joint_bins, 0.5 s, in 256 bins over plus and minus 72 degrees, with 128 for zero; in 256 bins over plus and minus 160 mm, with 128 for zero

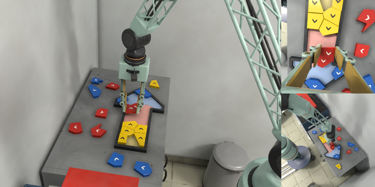R joints 33 33 118 3 30 -126, 582 -350 67, -1 4 -100, 100 1 -1, 48. Torso joints 149. Base. Camera 469 628 886, 6 -80 -60, -99 -14 8

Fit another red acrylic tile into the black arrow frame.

128 128 128 126 127 129 55 128 128 128 128
